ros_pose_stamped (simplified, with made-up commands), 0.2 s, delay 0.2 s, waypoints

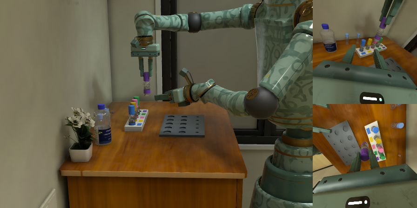R 567 -229 234, -1 0 -100, 95 -32 -1, 24. L 513 -94 168, 70 -68 -21, -70 -71 0, 52. Base. Camera 666 1384 520, -8 -96 -25, -100 9 -2
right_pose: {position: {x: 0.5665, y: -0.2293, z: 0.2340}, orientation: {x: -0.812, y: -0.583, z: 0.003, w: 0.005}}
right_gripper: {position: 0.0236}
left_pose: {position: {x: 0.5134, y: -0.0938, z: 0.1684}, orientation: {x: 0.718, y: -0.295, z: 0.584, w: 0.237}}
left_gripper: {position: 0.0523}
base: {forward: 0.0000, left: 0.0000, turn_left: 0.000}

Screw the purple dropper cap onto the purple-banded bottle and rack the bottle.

right_pose: {position: {x: 0.5884, y: -0.3470, z: 0.2305}, orientation: {x: -0.663, y: -0.748, z: 0.005, w: 0.005}}
right_gripper: {position: 0.0138}
left_pose: {position: {x: 0.4733, y: -0.0049, z: 0.1804}, orientation: {x: 0.718, y: -0.296, z: 0.584, w: 0.236}}
base: {forward: 0.0000, left: -0.0001, turn_left: 0.000}
